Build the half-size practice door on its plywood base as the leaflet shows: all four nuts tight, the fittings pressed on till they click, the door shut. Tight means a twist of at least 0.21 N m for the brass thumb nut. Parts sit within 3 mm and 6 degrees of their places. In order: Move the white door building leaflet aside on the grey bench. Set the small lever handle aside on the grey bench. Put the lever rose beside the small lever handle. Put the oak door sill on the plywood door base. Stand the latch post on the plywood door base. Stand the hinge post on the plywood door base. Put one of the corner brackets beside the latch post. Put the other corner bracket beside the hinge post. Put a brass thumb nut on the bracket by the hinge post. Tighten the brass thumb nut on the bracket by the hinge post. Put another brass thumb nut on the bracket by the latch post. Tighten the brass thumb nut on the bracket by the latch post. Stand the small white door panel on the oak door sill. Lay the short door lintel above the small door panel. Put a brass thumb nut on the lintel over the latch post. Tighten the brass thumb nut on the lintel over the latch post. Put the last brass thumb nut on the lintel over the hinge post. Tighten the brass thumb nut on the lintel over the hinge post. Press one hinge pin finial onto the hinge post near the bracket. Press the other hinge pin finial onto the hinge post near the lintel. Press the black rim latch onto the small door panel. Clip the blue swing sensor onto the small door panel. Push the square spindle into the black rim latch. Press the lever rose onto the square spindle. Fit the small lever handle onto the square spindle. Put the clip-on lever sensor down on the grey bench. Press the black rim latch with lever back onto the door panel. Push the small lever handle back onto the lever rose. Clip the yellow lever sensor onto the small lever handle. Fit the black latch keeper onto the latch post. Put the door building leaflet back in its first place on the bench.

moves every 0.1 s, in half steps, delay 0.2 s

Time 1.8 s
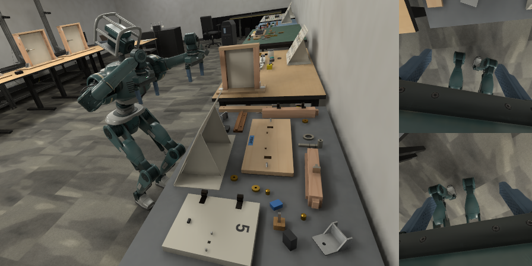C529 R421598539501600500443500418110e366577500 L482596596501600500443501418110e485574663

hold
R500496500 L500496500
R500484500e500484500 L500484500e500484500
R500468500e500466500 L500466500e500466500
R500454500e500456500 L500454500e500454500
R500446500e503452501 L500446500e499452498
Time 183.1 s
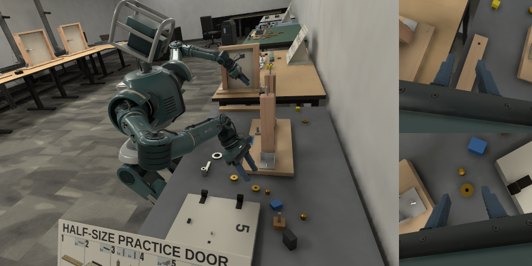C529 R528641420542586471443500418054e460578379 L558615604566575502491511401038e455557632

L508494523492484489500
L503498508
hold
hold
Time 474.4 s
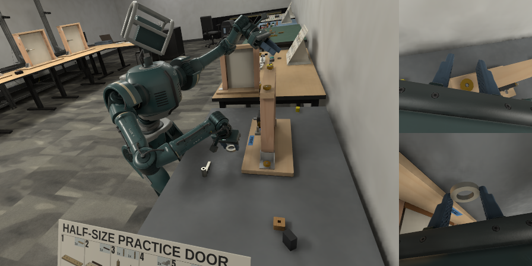C529 R516646477522587545410500543047e436617425 L579560525562557446435500424039e532562620

R504482501497494486500
R508462501494486470500
R511444500490480455500
R512432502484478447500
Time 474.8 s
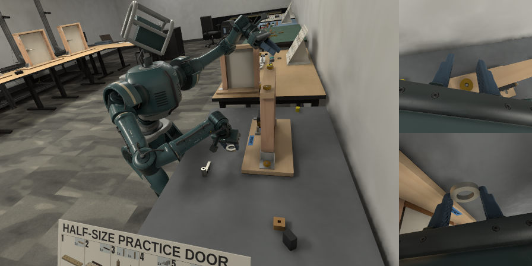C529 R516645477524586545409504542047e435617425 L579560525562557446435500424039e532562620

R512426502479476445500
R514424503477478444500
R514426503474480445500
R513426501472482446500
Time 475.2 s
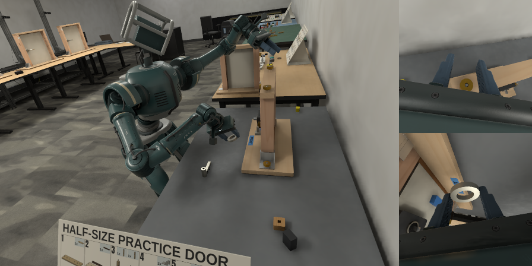C529 R518631477548578541412541524047e430615422 L579560525562557446435500424039e532562620

R514426503467482446500
R517432507465486448500
R526454521462488449500e509498504
R535478533461492451500
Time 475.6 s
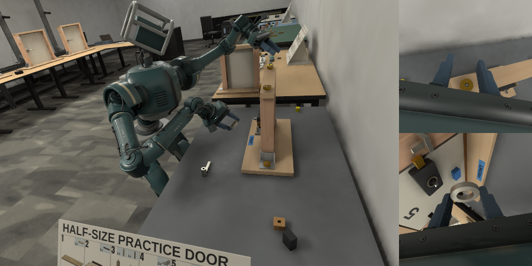C529 R521615478571561534435576500047e427613419 L579560525562557446435500424039e532562620

R533508530459494452500
R529530520457498456500
R531538510463500462500
R536532501472500472500
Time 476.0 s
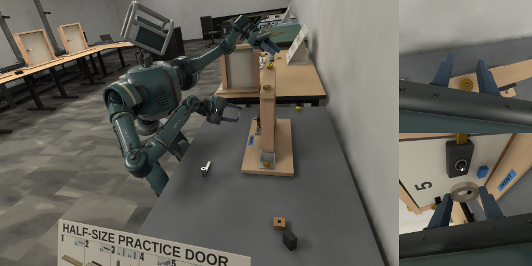C529 R528609483588540524467590471047e429617422 L579560525562557446435500424039e532562620

R537520493484500485500
R531508491
R520500493e511492498
Re505492498
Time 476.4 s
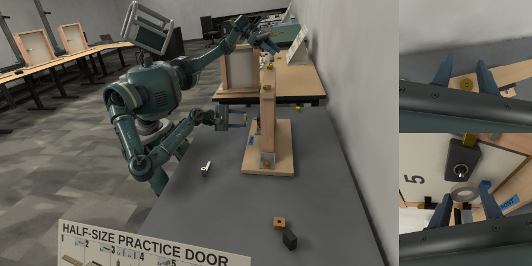C529 R535616484595525517486587452047e429625427 L579560525562557446435500424039e532562620

hold
hold
hold
hold
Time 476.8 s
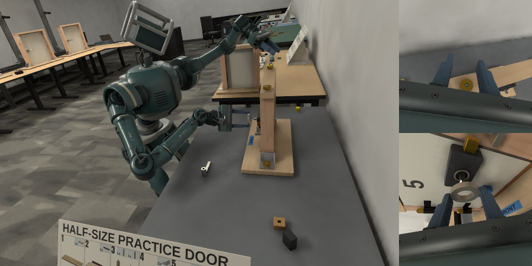C529 R537616483595525517486586452047e430624427 L579560525562557446435500424039e532561620

R498500499
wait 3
R514496492
R525494486
R528494487
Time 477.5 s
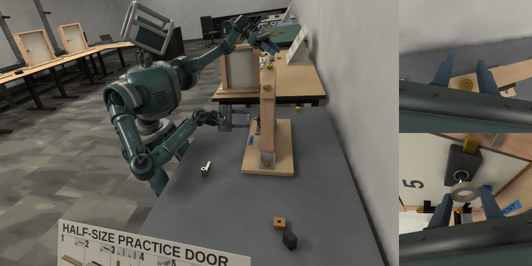C529 R537616483595525517486587452047e430624427 L579560525562557446435500424039e532561620

R524498492
R515500495
hold
hold
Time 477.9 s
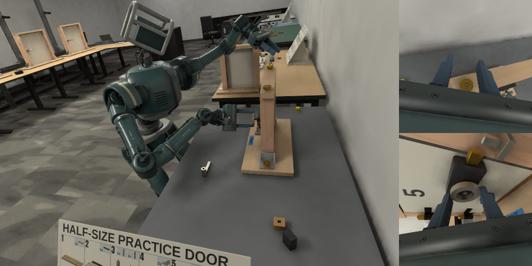C529 R543615481595525517486587452047e433622427 L579560525562557446435500424039e532561620

hold
R503498499
R504498500
R507498498
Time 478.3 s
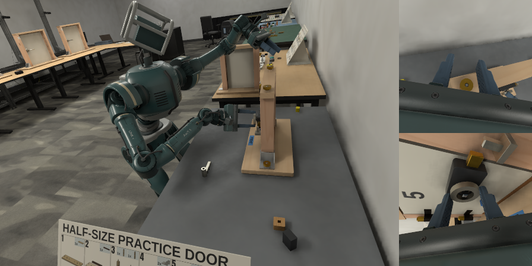C529 R543615480595525517486587452047e433622427 L579560525562557446435500424039e532561620

R509500499
R511500498
R514502497
R511500498
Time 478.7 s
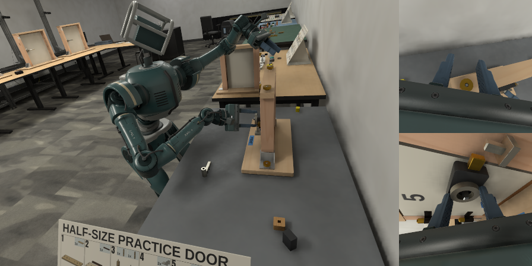C529 R545615480595525517486587452047e434621427 L579560525562557446435500424039e532561620

hold
hold
hold
R509502499500500500514
R509502499500500500510
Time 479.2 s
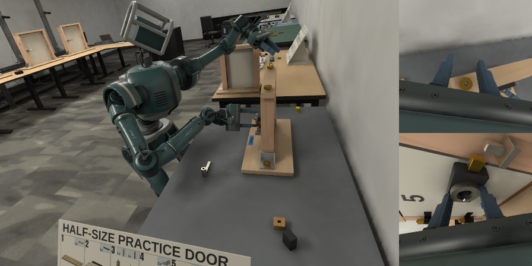C529 R546615480595525517486587452047e435621428 L579560525562557446435500424039e532561620

hold
hold
R506498500
R497498503e501498498
R489498506e494502498
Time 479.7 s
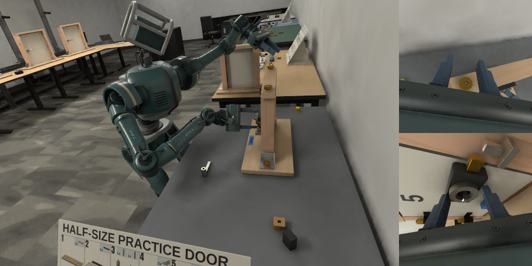C529 R546615480595526517486587452056e435621427 L579560525562557446435500424039e532561620

R483502511e492506499
R483502511e493508502
R489502506e496506500
Re498502499
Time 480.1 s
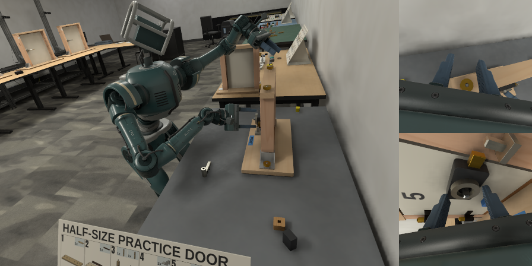C529 R544615481595525517486587452057e434622427 L579560525562557446435500424039e532562620

hold
R500500500500500500471
hold
hold
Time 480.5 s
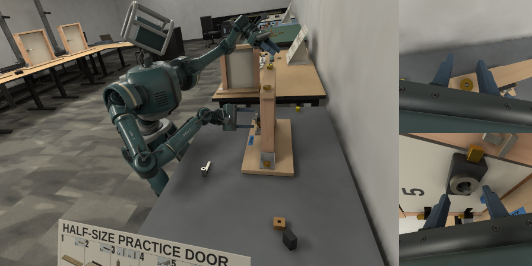C529 R542615482595525517486587452057e433622427 L579560525562557446435500424039e532562620

hold
hold
hold
hold
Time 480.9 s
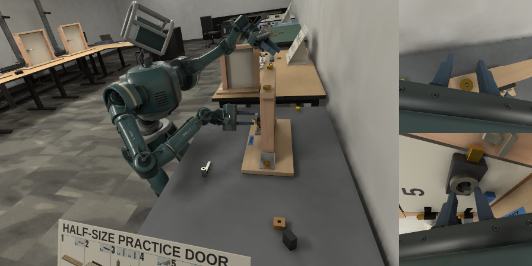C529 R542615482595526517485587452028e433622427 L579560525562557446435500424039e532562620

hold
R506500500
R511500498
R514502497
R511502498
R511502498
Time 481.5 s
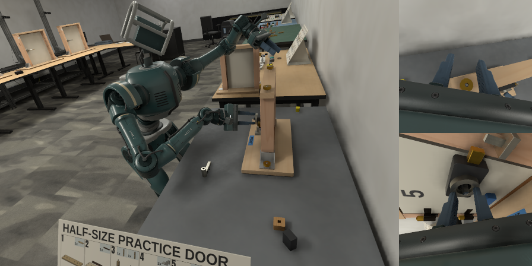C529 R544615482595525517486587452028e434622428 L579560525562557446435500424039e532562620

R511502498
hold
hold
R493502502 L488508491504504501504
R473498504e481504493 L473516481507506503500
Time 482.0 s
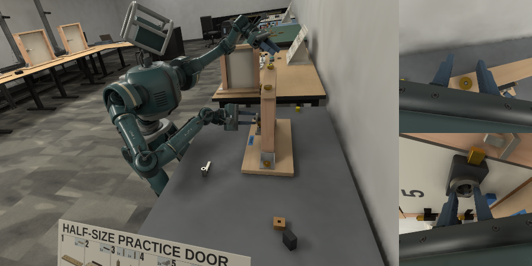C529 R544615482595525517486587452028e435622428 L578560525562557446435500424039e532562620

R443492497e460500480 L452524469512510502497
R424486481498502499500e441492469 L436528460516516502500
R423488449486506503500e431472456 L423536451518520503500
R433490418471510508500e430448449 L416540446519522505500
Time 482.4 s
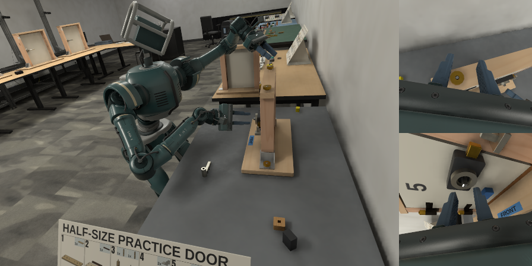C529 R536614481595526517485586452028e430622426 L571564520558562447430504428040e533560618

R440492400465510512500 L412544444521522506500
R445492393463510513500 L412548444521524506500
R446494389464512516500 L414552445519524505500
R448494390463510518500e427432474 L418556447518524505500e512480440
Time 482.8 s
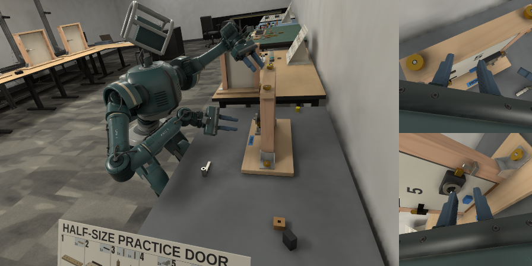C529 R521612464594534505477574437028e415613416 L553572508547571448420511442040e536555609

R448494390463508518500e426434480 L419560449517526507500e512484440
R448492392465508519500e427442489 L420564452517528507500e512492436
R446494391466508521500e432450497 L424570453517528507500e512500432
R446494391466508521500e437456503 L427574457516526508500e510504431
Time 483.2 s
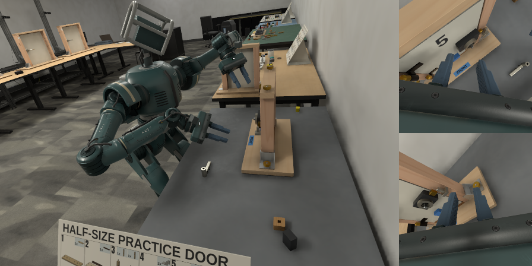C529 R510611440589544487464550421028e399599410 L535585497535580451410515460040e539551596

R446492391467508524500 L430576458514526508500
R447492394467506524500 L433580461512528507500
R452494402470504523500 L435582462512528507500
R457494417475504520500 L437582463512528507500
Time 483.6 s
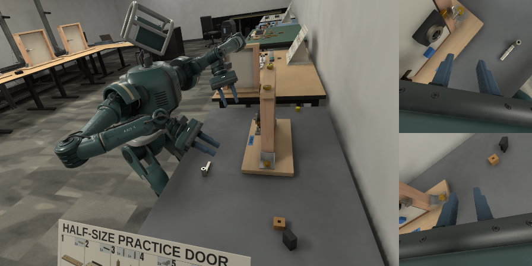C529 R498609417580552470453523415028e384589410 L520601487521587455403514480040e541552581

R468494438483504515500 L437584463510528508500e500530429
R479498460489502511500 L435584462510528508500
R489500479 L437582463510528508500
R497500492 L436580465507528509500
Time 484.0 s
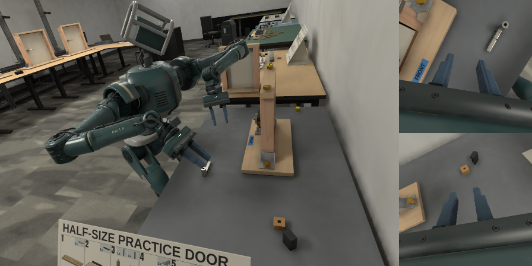C529 R490608401572557460449503414028e377586412 L506619479508591460400509502040e542559565

L444572468505526508500
L453562473504522506500
L465546480504516506500
L477528487502510505500
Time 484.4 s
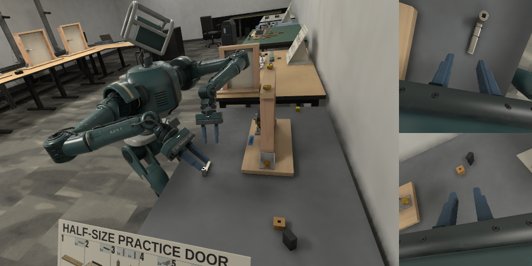C529 R489608399571557459449501414028e376585413 L494636471495594465403503522040e540569550

L490514494
hold
hold
hold
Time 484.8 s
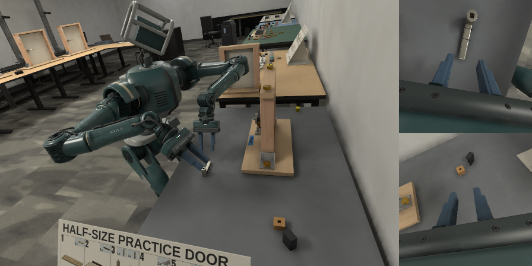C529 R489608399571557459449501414028e376585413 L489641469490594467404500528040e539574545

L501512498
L502526494
L503540493e494516487
L501546492501502498500
L499546491
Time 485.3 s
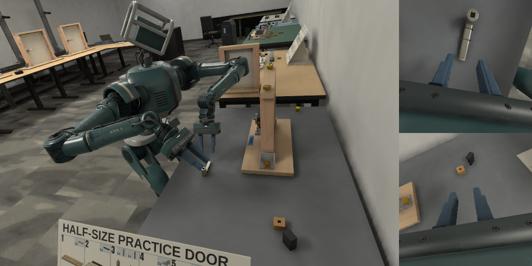C529 R489608399571557459449501414028e376585413 L489644468490594467404500528040e539576544

L501544492498500499500
L498536495
L497526497
L499514497
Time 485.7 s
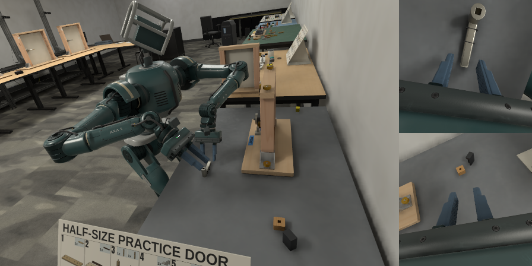C529 R489608399571557459449501414028e376585413 L490654466490594467404500529040e537581542

hold
hold
L500500500500500500460
hold
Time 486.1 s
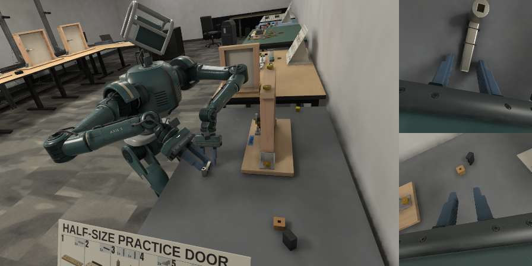C529 R489608399571557459449501414028e376585413 L489658466491594467404501529040e537583541

hold
hold
hold
hold
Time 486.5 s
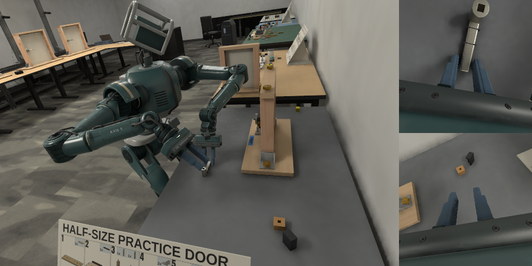C529 R489608399571557459449501414028e376585413 L489658466491594467404501529020e537583541

hold
hold
L500484500
L500466500
L502448501
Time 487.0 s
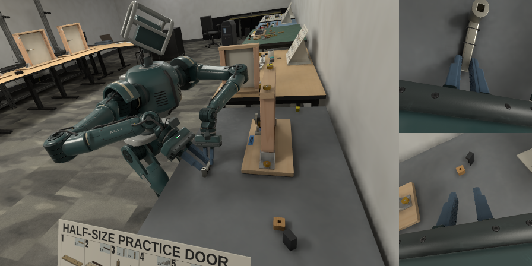C529 R489608399571557459449501414028e376585413 L489657466491594467404500529015e537583541

L500440500
L500446500e500464504
L500462500
L500480500
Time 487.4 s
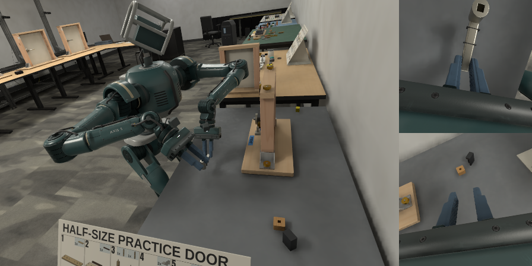C529 R489608399571557459449501414028e376585413 L490646466491594467404501529015e538578542

hold
hold
hold
R506486511500496500500 L504484501495504507500
R513468522500492500500 L505464504489508513500
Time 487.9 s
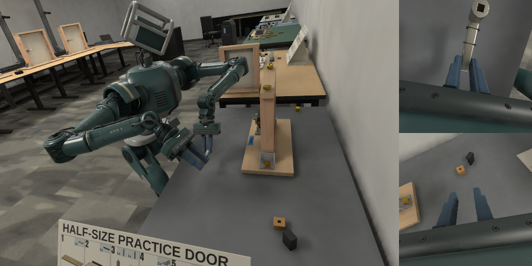C529 R489608399571557459449501414028e376585413 L490643466491594467404501529015e538574543

R520446536500488500500 L510440508479514520500
R527432547502484501500 L512422509475518525500
R534420556503480499500 L515410510472522528500
R537412559503478499500 L515404512467522530500
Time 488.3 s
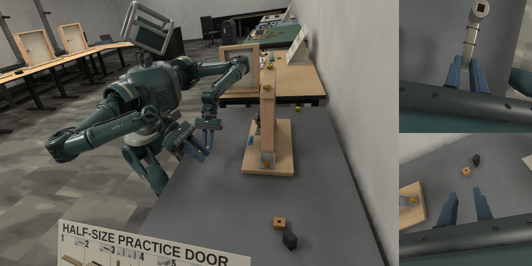C529 R492601403573557463454501411028e379585412 L490635467480590460406495535015e541575551

R536408561501478498500e556474488 L516402513464520531500e517530577
R536406563501478496500e559468491 L518400514465520529500e510530564
R533408564503478497500e562466494 L518400514465520529500e504540551
R532410566503478497508 L518402515463520529500e500548543
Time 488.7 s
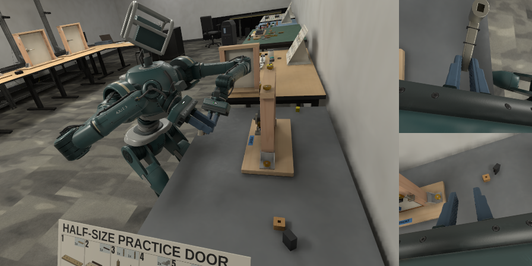C529 R499583416578557475468502405028e390581409 L494615469455572447415485551015e546580568

R528412567502476494500 L516406515464516527500e497544529
R521418568505474493521 L514416514469514524500e497534518
R513422567507470492500 L512436509476510518500
R509424570508468490505 L509456505482506512500
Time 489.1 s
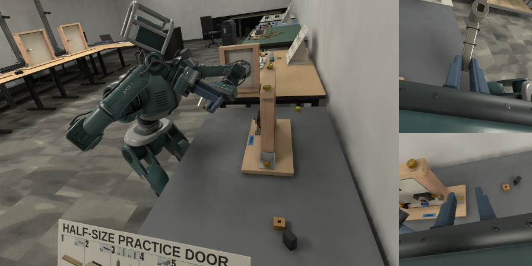C529 R506563431583555490485504401036e403573408 L497594473435545439427485567015e546589577

R507426571507468488500 L503478503491504507500
R502430572510468487500
R491444563510468485500
R480460552512466481500
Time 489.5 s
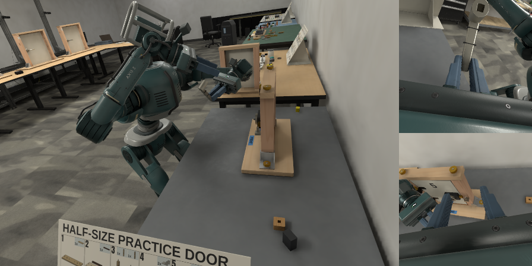C529 R508547446586550512509510401050e412569409 L499584474428530438432487573015e546593579

R468478543516462474500
R460494538520462469500
R458512526518468470500
R460532515514476475500e443570497
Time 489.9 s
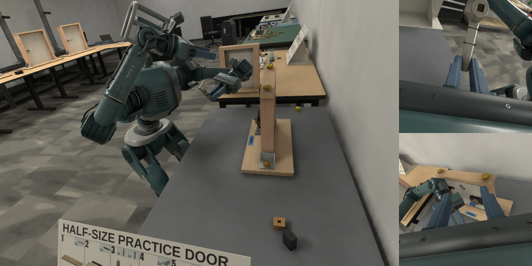C529 R503538458585535539536515408050e412573409 L499584474427529438433487573015e546593579

R463558503512482479500e426572503
R465578495512486479500e410574512
R469582492512490481500e407564520
R471576493511492483500
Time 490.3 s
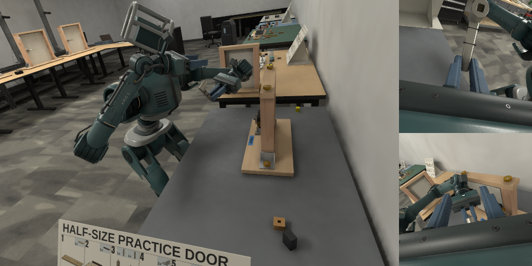C529 R495544461581514558555516418050e400588408 L499584474427530438432487573015e546593579

R472572494510492485500
R473572492510492485500
R475566492508492486500
R481552495506494490500
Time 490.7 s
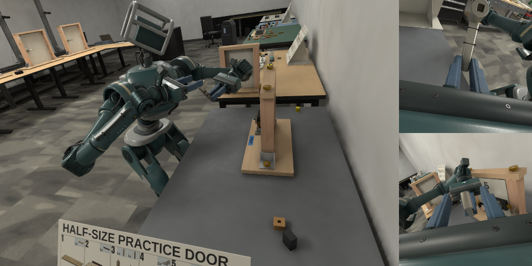C529 R488561460577497563563515424050e383602413 L499584474427530438432487573015e546593579

R488536498505496493500
R494518500
hold
R500502500500500500500
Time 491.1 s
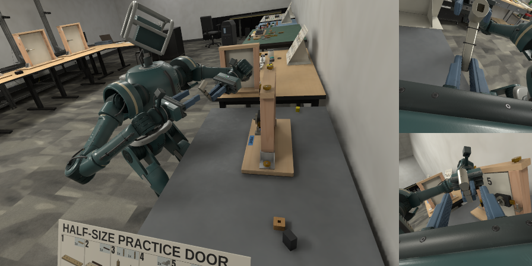C529 R484572458574487566567513427050e377615420 L499584474427530438433487573015e546593579

hold
hold
hold
R508494507496500505500
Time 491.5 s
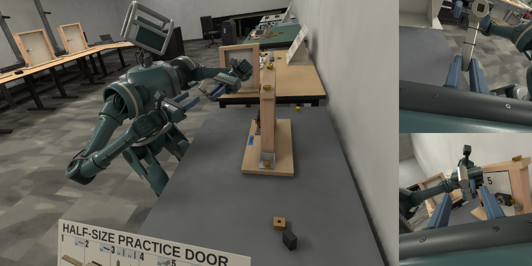C529 R484572458574487566567513427050e377616421 L499584474427530438432487573015e546593579

R518488515492498510500
R527482523489498513500
R532484528489498513500e541448467
R535488533492498510500
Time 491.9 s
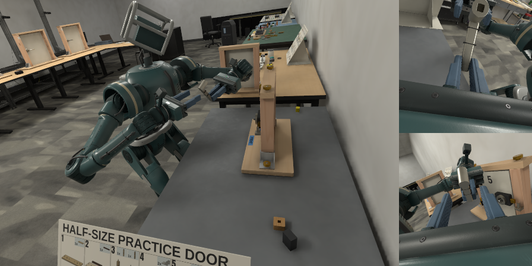C529 R485571460574491567567513427050e379612418 L499584474427530438432487573015e546593579

R535496533
R530498527
R522500519
R511500511
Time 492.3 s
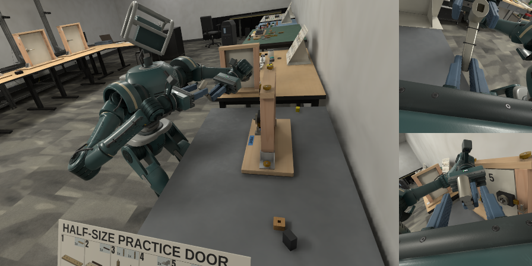C529 R493569467573500568567514427050e389605413 L499584474427530438433487573015e546593579

R503500503
hold
R500500500500500500460
R500500500500500500460
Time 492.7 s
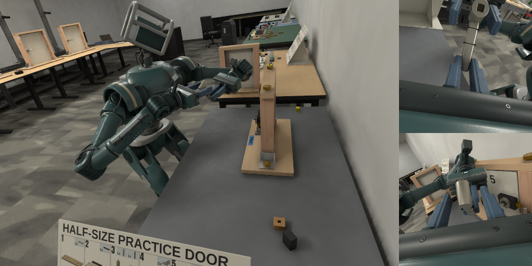C529 R496569469573500568567514427050e393605412 L499584474427530438433487573015e546593579

R500500500500500500460
R500500500500500500462
hold
hold
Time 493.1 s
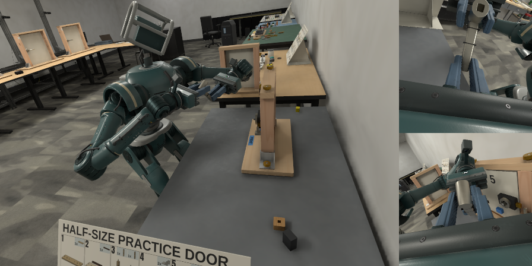C529 R496569469573500568567514427025e393605412 L499584474427530438433487573015e546593579

hold
hold
L499500502500500500518
hold
hold
